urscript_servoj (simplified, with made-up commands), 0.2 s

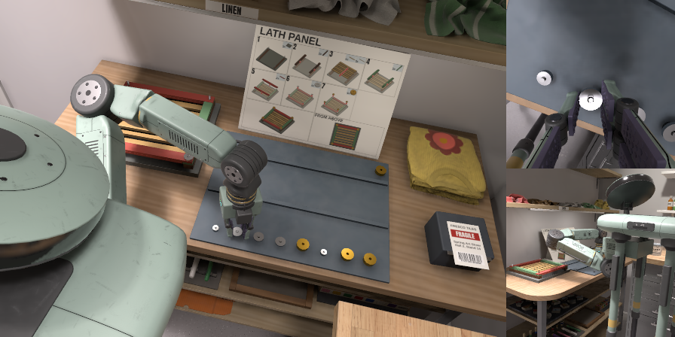R joints -33 109 66 136 60 92 -137, 445 -195 834, 0 0 -100, 48 -88 0, 22. Torso joints 504. Base. Camera -45 -306 1682, 62 12 -77, 28 -96 8
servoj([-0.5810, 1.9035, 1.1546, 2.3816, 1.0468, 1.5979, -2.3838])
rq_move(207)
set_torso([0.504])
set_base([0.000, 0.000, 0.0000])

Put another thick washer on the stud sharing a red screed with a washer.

servoj([-0.5823, 1.9112, 1.1371, 2.3715, 1.0298, 1.6076, -2.3802])
rq_move(226)
set_base([0.000, 0.000, 0.0003])
